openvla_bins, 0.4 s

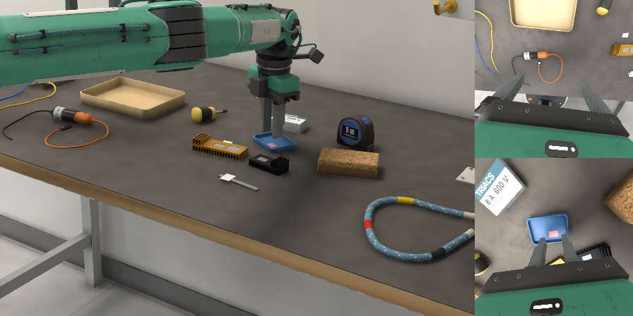R 68 -58 1575, -2 91 41, 55 35 -76, 29. L -284 -264 1563, -3 92 40, 79 27 -56, 110. Camera 1435, 3 -92 -40

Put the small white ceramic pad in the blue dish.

87 101 125 130 77 106 68 128 128 128 128 128 128 255
